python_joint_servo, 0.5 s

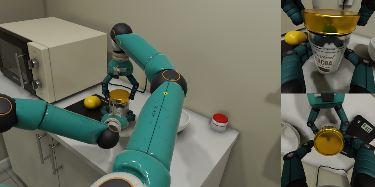R joints 121 56 -74 55 -84 101 129, 652 -251 146, 0 0 -100, 20 98 0, 76, tips 0 -46 146, 12 47 147, -12 48 147. L joints 130 -4 -113 58 -148 64 27, 652 -249 67, 95 -18 -26, -18 -98 -1, 70, tips 0 44 145, 12 -42 146, -12 -43 146. Torso joints 373. Camera -133 -218 600, 86 -12 -49, -11 -99 6
right.servo_j([2.108, 0.971, -1.286, 0.968, -1.461, 1.761, 2.257])
right.gripper.move(0.076)
right.move_thumb(0.000, -0.046, 0.146)
right.move_index(0.012, 0.047, 0.147)
right.move_middle(-0.012, 0.048, 0.147)
left.servo_j([2.272, -0.066, -1.978, 1.007, -2.579, 1.117, 0.475])
left.gripper.move(0.070)
left.move_thumb(0.000, 0.044, 0.145)
left.move_index(0.012, -0.042, 0.146)
left.move_middle(-0.012, -0.043, 0.146)
torso.move(0.373)

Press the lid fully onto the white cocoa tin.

right.servo_j([2.101, 0.959, -1.288, 0.954, -1.465, 1.751, 2.252])
right.gripper.move(0.062)
right.move_thumb(0.000, -0.011, 0.138)
right.move_index(0.012, 0.019, 0.143)
right.move_middle(-0.012, 0.017, 0.142)
left.servo_j([2.272, -0.067, -1.978, 1.006, -2.579, 1.117, 0.475])
left.gripper.move(0.055)
left.move_thumb(0.000, 0.008, 0.135)
left.move_index(0.012, -0.011, 0.140)
left.move_middle(-0.012, -0.013, 0.140)
